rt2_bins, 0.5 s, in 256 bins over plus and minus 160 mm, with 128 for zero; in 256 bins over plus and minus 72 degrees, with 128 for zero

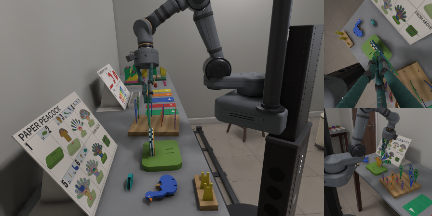R 346 347 223, -26 26 -93, 71 70 0, 8. Base. Camera -268 940 476, 64 -70 -32, -75 -66 -4

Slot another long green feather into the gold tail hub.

0 128 128 128 128 128 128 210 128 128 128
